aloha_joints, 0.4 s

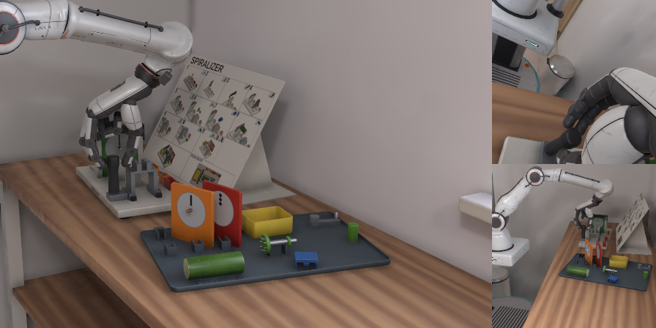R joints -15 36 69 -29 135 164, 556 189 938, 0 0 -100, -94 33 0, 32, tips 21 39 177, 33 93 178, 9 93 178, -14 57 85, -31 58 77. Torso joints 416. Base. Camera 74 -1493 1450, 42 86 -29, 90 -43 2
[-0.255, 0.634, 1.196, -0.513, 2.348, 2.865, 0.24, 0.021, 0.039, 0.177, 0.033, 0.093, 0.178, 0.009, 0.093, 0.178, -0.014, 0.057, 0.085, -0.031, 0.058, 0.077, 0.416, 0.000, 0.000, 0.000]

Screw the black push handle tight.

[-0.355, 0.689, 1.109, -0.946, 2.612, 2.269, 0.24, 0.021, 0.039, 0.177, 0.033, 0.093, 0.178, 0.009, 0.094, 0.178, -0.014, 0.057, 0.093, -0.030, 0.055, 0.082, 0.416, 0.000, 0.000, 0.000]
